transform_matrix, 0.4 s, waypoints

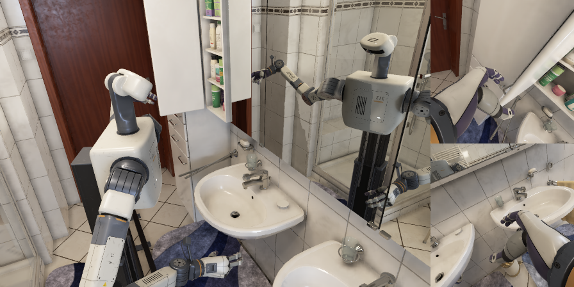R 379 -142 142, 41 78 -46, 91 -39 15, 84, tips 15 -3 124, 23 96 126, 6 97 126, -10 40 66, -21 39 59. L 6 813 475, 86 -6 -50, -6 -100 1, 77, tips 15 -1 125, 23 -93 125, 6 -93 125, -10 -40 66, -21 -39 59. Base. Camera 346 -1011 1066, 1 89 -45, 100 -4 -5
right matrix: 0.060 0.908 0.414 0.379 0.486 -0.389 0.783 -0.142 0.872 0.154 -0.465 0.142; gripper: 0.084; thumb: 0.015 -0.003 0.124; index: 0.023 0.096 0.126; middle: 0.006 0.097 0.126; ring: -0.010 0.040 0.066; little: -0.021 0.039 0.059
left matrix: 0.500 -0.062 0.864 0.006 -0.026 -0.998 -0.057 0.813 0.866 0.006 -0.501 0.475; gripper: 0.077; thumb: 0.015 -0.001 0.125; index: 0.023 -0.093 0.125; middle: 0.006 -0.093 0.125; ring: -0.010 -0.040 0.066; little: -0.021 -0.039 0.059
base: 0.000 0.000 0.000

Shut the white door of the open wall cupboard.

right matrix: 0.060 0.908 0.414 0.379 0.486 -0.389 0.783 -0.143 0.872 0.154 -0.465 0.142; thumb: 0.015 -0.003 0.123; middle: 0.006 0.097 0.125; little: -0.021 0.040 0.058
left matrix: 0.501 -0.061 0.863 0.056 -0.025 -0.998 -0.056 0.779 0.865 0.006 -0.502 0.476; index: 0.023 -0.092 0.125; little: -0.021 -0.039 0.060
